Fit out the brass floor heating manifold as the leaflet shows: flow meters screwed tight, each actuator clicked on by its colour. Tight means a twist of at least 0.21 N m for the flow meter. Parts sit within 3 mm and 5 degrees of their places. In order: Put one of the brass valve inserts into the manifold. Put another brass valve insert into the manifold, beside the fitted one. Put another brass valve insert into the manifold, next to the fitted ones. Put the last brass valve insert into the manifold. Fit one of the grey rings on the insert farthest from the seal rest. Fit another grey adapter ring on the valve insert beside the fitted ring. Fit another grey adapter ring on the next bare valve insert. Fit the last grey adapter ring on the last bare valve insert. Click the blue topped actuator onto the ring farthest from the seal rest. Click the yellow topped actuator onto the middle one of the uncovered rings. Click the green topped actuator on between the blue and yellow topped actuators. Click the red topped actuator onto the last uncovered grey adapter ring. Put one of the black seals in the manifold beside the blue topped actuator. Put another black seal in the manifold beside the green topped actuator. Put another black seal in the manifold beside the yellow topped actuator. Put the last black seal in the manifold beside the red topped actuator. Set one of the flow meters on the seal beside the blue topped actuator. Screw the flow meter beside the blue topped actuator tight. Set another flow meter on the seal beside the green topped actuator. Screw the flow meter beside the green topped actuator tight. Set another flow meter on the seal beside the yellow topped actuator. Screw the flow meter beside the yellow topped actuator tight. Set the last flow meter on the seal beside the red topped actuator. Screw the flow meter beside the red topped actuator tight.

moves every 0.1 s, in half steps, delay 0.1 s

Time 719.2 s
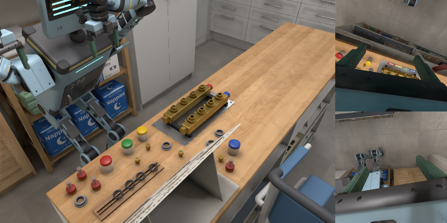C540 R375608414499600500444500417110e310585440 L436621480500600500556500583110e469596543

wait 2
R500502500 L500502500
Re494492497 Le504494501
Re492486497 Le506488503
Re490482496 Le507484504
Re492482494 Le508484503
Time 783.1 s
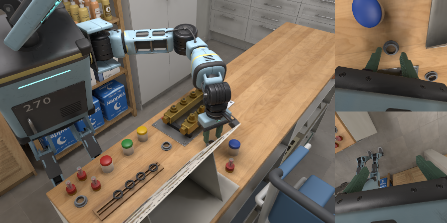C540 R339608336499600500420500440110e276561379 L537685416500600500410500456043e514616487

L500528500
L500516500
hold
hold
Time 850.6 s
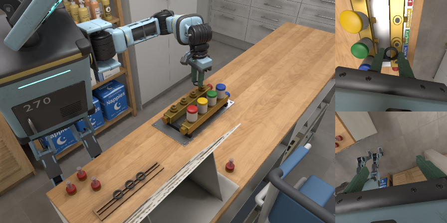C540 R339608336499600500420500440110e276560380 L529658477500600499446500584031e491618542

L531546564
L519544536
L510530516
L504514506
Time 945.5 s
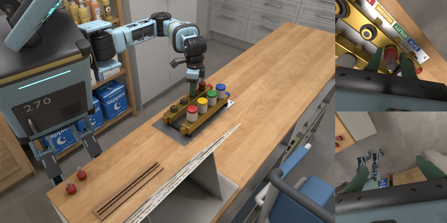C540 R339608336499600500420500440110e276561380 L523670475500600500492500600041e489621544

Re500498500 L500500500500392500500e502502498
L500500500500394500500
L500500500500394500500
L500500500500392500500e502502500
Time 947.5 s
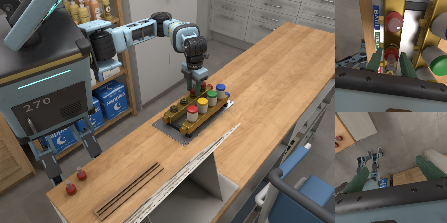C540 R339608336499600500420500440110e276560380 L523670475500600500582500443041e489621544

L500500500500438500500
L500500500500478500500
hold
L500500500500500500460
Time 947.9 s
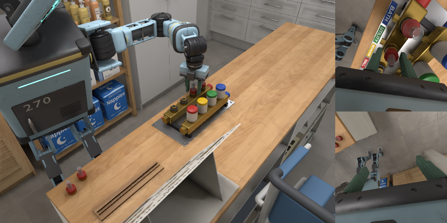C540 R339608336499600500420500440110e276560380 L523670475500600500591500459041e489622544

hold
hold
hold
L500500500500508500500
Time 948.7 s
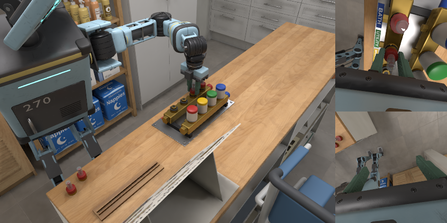C540 R339608336499600500420500440110e276560380 L523670475500600500558500418030e489621543

L500500500500608500500
L500500500500610500500e502502500
L500500500500610500500
L500500500500610500500
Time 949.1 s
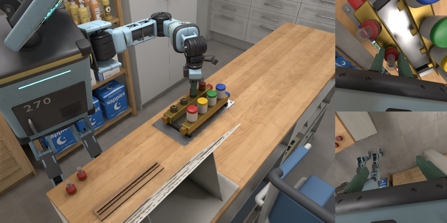C540 R339608336499600500420500440110e276561380 L523670475500600500480500402030e489621543

Re500498500 L500500500500610500500e500502500
L500500500500608500500
L500500502500608500500
L500500502500610500500e500500502
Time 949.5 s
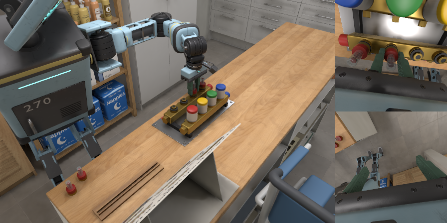C540 R339608336499600500420500440110e276560380 L523670475500600500415500448030e489621543

L500500502500610500500
L500500500500610500500
Re500498500 L500500500500608500500e500504500
L500500502500610502500
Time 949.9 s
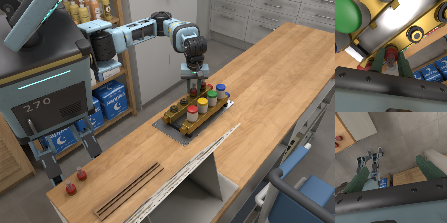C540 R339608336499600500420500440110e276560380 L523670475500600500406500535031e489621543

L500500500500612502500
L498500500500606500500
L498500500500566500500
L498500500500526500500
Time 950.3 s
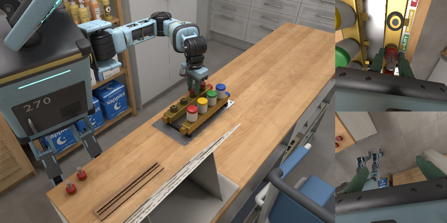C540 R339608336499600500420500440110e276560380 L523670475500600500441500581031e489620544

hold
hold
L500500500500502500510
Le502506500
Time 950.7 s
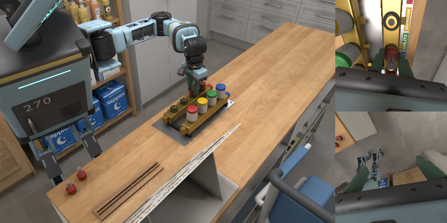C540 R339608336499600500420500440110e276560380 L523670475500600500443500582040e489620544

hold
hold
hold
hold
L490470492500494500500
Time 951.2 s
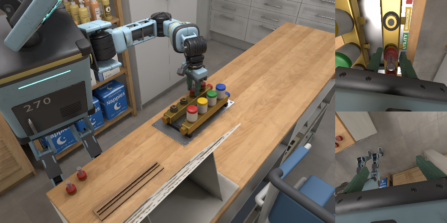C540 R339608336499600500420500440110e276560380 L523670475500600500443500582040e489621543

L476442480500486500500
L455440457500482500500
L435452439500480502500
L423468429500478502500
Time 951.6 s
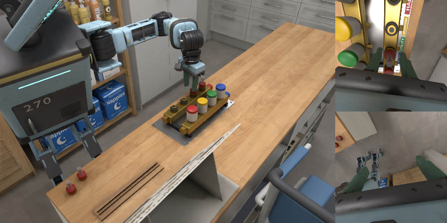C540 R339608336499600500420500440110e276560380 L514659466500600500433500575040e494619539

L419480425500478500500
L417490423500478500500
L417498425500478500500e549476425
L417502425500478502500e547470415
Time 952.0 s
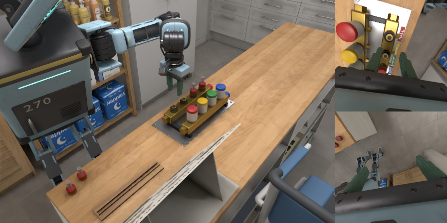C540 R339608336499600500420500440110e276560380 L499656452501600500423500564040e504615525

L417504423500478502500e545464405
L417506423500478500500
L417506423500478500500
L417508423498478502500
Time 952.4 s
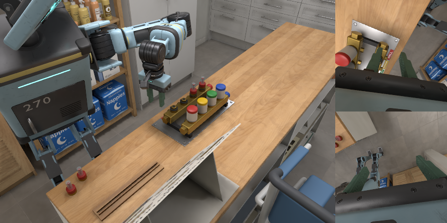C540 R339608336499600500420500440110e276560380 L478657433501600501413500549040e512608502

L417508423498478502500
L417508423498478500500e500472368
L417508423500478500500e488472366
L417506423500478500500e478478370
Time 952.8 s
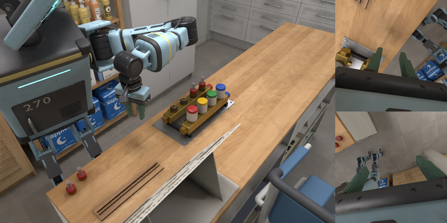C540 R339608336499600500420500440110e276560380 L463658419501600500407500536040e512602473

L417508425498478500500e468488375
L417510423498478500500e458486381
L419514425498478500500
L419518425498478500500
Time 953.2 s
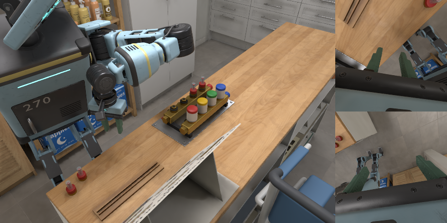C540 R339608336499600500420500440110e276560380 L445660402501600501402500520040e503599446

L419520425498478502500
L421528425500478502500
L427536431500478500500e433516419
L445544449498482500500e447518441
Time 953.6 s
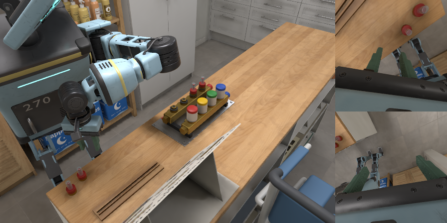C540 R339608336499600500420500440110e276560380 L427666386500600501400500504040e489602426

L467546467498486500500e469520466
L486532484498492500500
L496514494
hold
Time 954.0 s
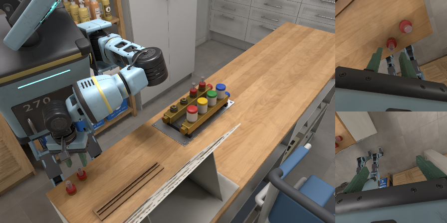C540 R339608336499600500420500440110e276560380 L420673380500600500400500495040e484605420

hold
hold
L502522498
L502546498
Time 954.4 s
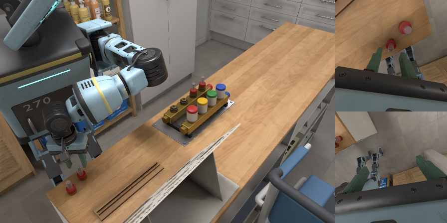C540 R339608336499600500420500440110e276560380 L421675380500600500400500495040e484606420

L500556500
L500554500
L500546500
L500532500
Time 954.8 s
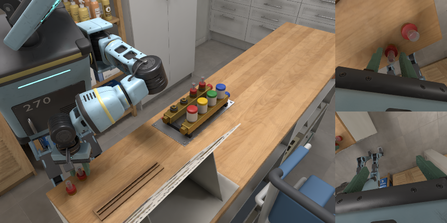C540 R339608336499600500420500440110e276560380 L421688380500600500400500495040e483613419

L500516500
hold
L500500500
L500500500500498500460
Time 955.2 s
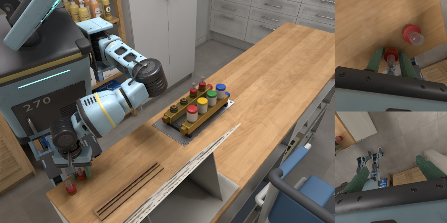C540 R339608336499600500420500440110e276560380 L421689380500600500400500495040e483614419

hold
L500500500500500500500
hold
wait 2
L516484516500486500500
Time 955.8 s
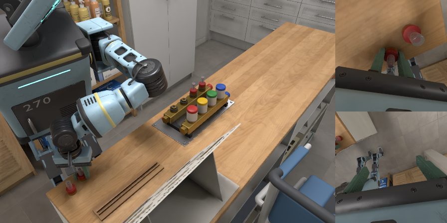C540 R339608336499600500420500440110e276560380 L421689380500600500400500495030e483614419

L535468533500472500500
L549464543500466500500
L555470549500464500500
L557474553500462500500e549474561
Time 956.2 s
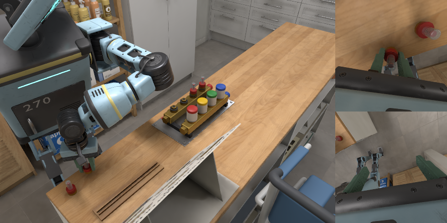C540 R339608336499600500420500440110e276560380 L429683387500600500403500475030e493610428

L559476553502462500500
L559478553502462500500
L559480555502462500500
L559480555500462500500
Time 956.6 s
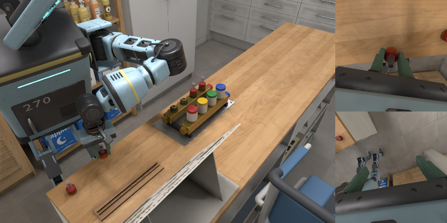C540 R339608336499600500420500440110e276560380 L441678398500600500415500448030e504606444

L559480553500464500500
L559482553502464500500e531490584
L559482553502462500500e527486590
L559482555500462498500
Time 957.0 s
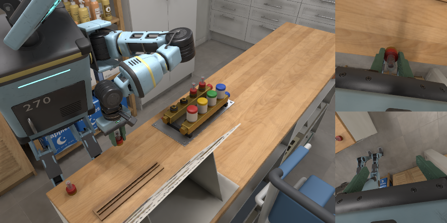C540 R339608336499600500420500440110e276560380 L454674410499600500432500426030e511604464

L561480555500462498500
L561484555502462500500
L559482553502462500500
L559482553500462500500
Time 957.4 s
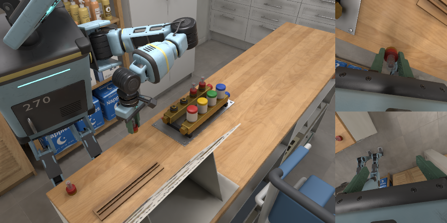C540 R339608336499600500420500440110e276560380 L467670422500600500456500410030e514605485

L559482553500464500500
L561482555500464500500
L561482555502462498500
L559482553502462498500
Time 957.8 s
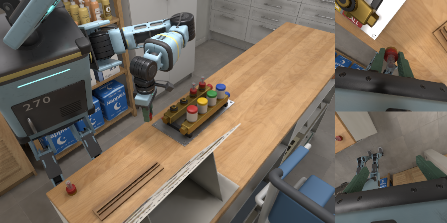C540 R339608336499600500420500440110e276560380 L480666434499600499483499401030e511609507

L559484553502462500500
L561486555500462500500
L561488555500462500500
L561490555500462498500
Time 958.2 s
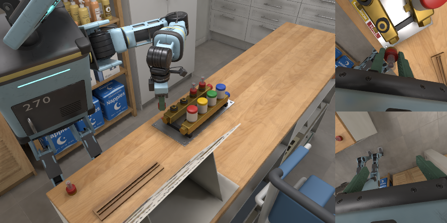C540 R339608336499600500420500440110e276560380 L493663446500600500512500401030e504614523

L561492555502462498500
L561496555502464500500e467524545
L557504551500464500500e469526540
L545516541500466498500e474524530
